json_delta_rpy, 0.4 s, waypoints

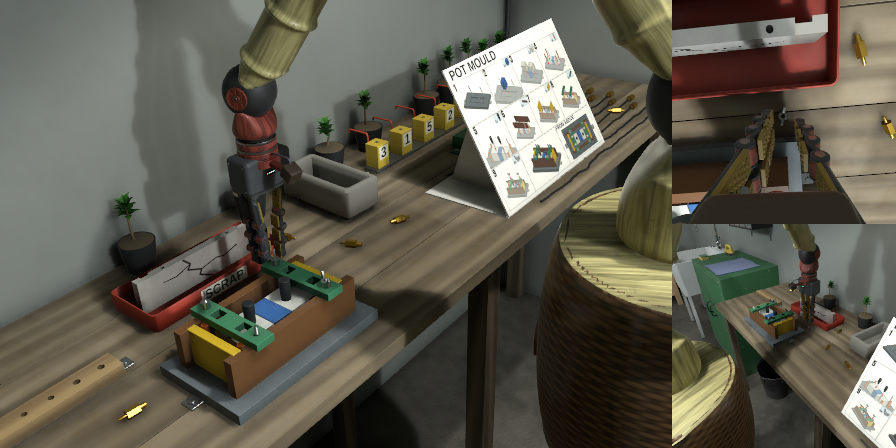R 644 -46 64, 0 0 -100, -42 -91 0, 26. Camera 144 901 693, 32 -81 -49, -94 -33 -7

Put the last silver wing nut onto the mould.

{"arm": {"position": {"x": 0.3, "y": 1.2, "z": -35.0}, "rotation": {"roll": 0.3, "pitch": 0.1, "yaw": -10.8}}}
